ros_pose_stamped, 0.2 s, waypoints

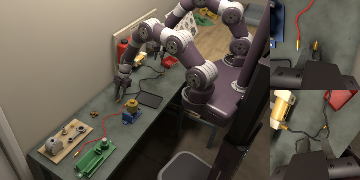R 494 -101 153, 21 -18 -96, -65 -76 0, 30. L 494 249 44, -4 33 -94, 99 13 0, 30. Base. Camera -262 957 959, 51 -57 -64, -73 -68 3
right_pose: {position: {x: 0.4943, y: -0.1006, z: 0.1534}, orientation: {x: 0.929, y: -0.343, z: 0.133, w: 0.048}}
right_gripper: {position: 0.0304}
left_pose: {position: {x: 0.4939, y: 0.2493, z: 0.0443}, orientation: {x: -0.651, y: -0.740, z: -0.113, w: 0.124}}
left_gripper: {position: 0.0295}
base: {forward: 0.0000, left: 0.0000, turn_left: 0.000}

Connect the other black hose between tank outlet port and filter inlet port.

right_pose: {position: {x: 0.4948, y: -0.1016, z: 0.1525}, orientation: {x: 0.929, y: -0.343, z: 0.133, w: 0.048}}
left_pose: {position: {x: 0.4950, y: 0.2486, z: 0.0438}, orientation: {x: -0.651, y: -0.740, z: -0.113, w: 0.124}}
base: {forward: 0.0002, left: 0.0001, turn_left: 0.000}
